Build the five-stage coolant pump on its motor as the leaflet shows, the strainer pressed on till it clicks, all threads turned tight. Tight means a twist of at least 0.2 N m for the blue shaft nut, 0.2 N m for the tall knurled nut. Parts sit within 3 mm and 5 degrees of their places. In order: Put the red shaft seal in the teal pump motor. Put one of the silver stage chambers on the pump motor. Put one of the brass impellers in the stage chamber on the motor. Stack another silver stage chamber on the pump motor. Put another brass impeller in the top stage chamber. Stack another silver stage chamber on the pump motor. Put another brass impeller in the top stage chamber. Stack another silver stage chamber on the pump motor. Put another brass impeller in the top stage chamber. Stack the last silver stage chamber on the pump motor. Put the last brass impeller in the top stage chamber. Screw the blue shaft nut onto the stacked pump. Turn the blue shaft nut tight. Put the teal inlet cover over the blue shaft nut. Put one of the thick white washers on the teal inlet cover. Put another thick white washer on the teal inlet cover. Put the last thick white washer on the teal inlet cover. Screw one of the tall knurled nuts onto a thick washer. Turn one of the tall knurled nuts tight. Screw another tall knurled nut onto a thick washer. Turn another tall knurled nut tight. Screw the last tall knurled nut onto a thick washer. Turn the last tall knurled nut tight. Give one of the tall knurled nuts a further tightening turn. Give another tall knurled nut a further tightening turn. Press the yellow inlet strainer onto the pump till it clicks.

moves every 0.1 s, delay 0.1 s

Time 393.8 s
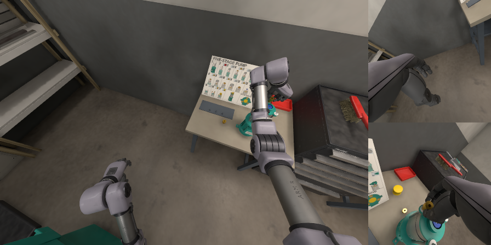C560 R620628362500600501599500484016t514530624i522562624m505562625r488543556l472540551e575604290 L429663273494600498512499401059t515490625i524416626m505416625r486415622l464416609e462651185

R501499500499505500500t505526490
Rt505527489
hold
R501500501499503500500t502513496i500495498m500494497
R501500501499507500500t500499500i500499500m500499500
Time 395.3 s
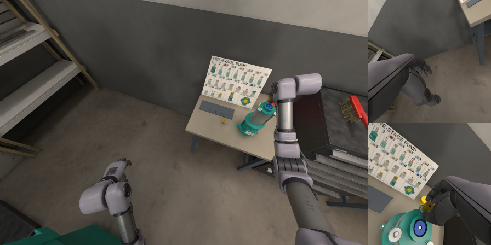C560 R620628362501600500524500597027t515525624i522567625m505568625r488542558l473539554e602618268 L429663273495600498512499401059t515490625i524416626m505416625r486415622l464416609e462651185

R500500499500441501500i500501500r500499504l500499503
R501500499500442502500l500500501
R501500499500445502500t500502500i500497500m500498500r500499505l500499504
R500498500501456502500t500505500i500495500m500495500r500499504
R500499501501464501500i499494500l500500502
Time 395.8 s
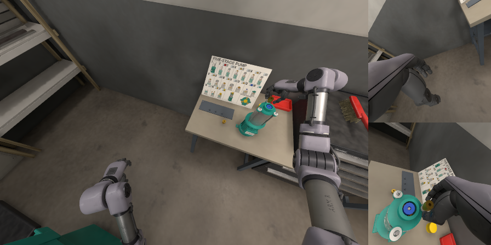C560 R620628362500600500433500575023t515527624i522565626m505566625r489540565l473537559e608603275 L429663273495600498512499401059t515490625i524416626m505416625r486415622l464416609e462651185

R500500500500469500500t500504500i500499500m500495500
R500499500500475500500t500505499i500496499m500498499
R499499499500484500500t502520493i499488496m500492496r500500498l500500498
R500500499500499499500t503530488i499483494m500487494r500500497
R500500500499514499500t502527489i499485494m500489495r500500497l500500497
